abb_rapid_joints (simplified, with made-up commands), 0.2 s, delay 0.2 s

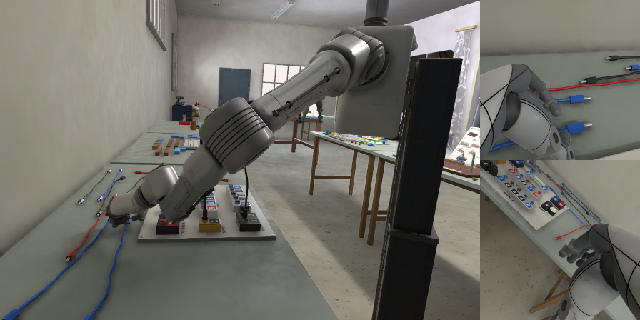R joints 69 135 -92 127 141 -43 -65, 309 -540 302, 0 0 -100, 71 71 0, 104, tips 9 -10 133, 25 112 135, 7 113 135, -11 113 131. L joints 28 62 -69 88 -13 -26 148, 659 353 23, 35 -51 -79, -82 -57 0, 12, tips 16 -31 122, 18 -71 123, 7 -47 80, -11 -44 71. Torso joints 862. Base. Camera 17 1041 400, 38 -90 -20, -92 -40 5
T_ROB_R: MoveAbsJ [69.0,135.1,-91.6,127.0,140.5,-43.2,-64.6], v10, fine, tool0;
T_ROB_R: g_MoveTo 103.7;
T_ROB_R: Set_thumb [8.7,-10.1,133.0];
T_ROB_R: Set_index [24.9,112.3,134.9];
T_ROB_R: Set_middle [6.5,112.7,135.3];
T_ROB_R: Set_ring [-11.4,113.2,131.3];
T_ROB_L: MoveAbsJ [28.1,61.6,-68.9,88.2,-13.1,-26.2,148.4], v10, fine, tool0;
T_ROB_L: g_MoveTo 12.4;
T_ROB_L: Set_thumb [16.4,-30.6,122.1];
T_ROB_L: Set_index [17.7,-71.3,123.4];
T_ROB_L: Set_middle [7.0,-47.1,80.4];
T_ROB_L: Set_ring [-10.7,-43.6,71.4];
Set_torso [862.4];
Set_base [0.0,0.0,0.0];

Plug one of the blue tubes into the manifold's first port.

T_ROB_R: Set_thumb [8.8,-9.9,133.1];
T_ROB_R: Set_index [24.9,112.2,134.9];
T_ROB_R: Set_middle [6.5,112.7,135.4];
T_ROB_R: Set_ring [-11.4,113.1,131.4];
T_ROB_L: MoveAbsJ [27.5,60.6,-68.3,87.1,-14.0,-25.9,148.3], v30, fine, tool0;
T_ROB_L: g_MoveTo 12.2;
T_ROB_L: Set_thumb [16.3,-30.8,122.1];
T_ROB_L: Set_index [17.6,-71.2,123.5];
T_ROB_L: Set_middle [7.0,-47.2,80.1];
T_ROB_L: Set_ring [-10.7,-43.7,71.3];
Set_base [0.0,0.1,0.0];
